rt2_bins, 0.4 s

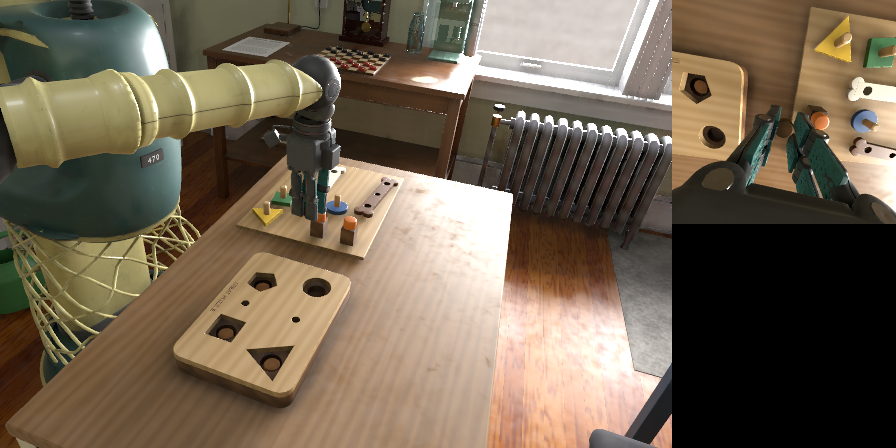R 608 20 111, 0 1 -100, -8 100 1, 20. Camera 1048 -632 597, -42 72 -55, 84 54 6

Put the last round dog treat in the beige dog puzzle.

0 175 74 127 127 128 127 228
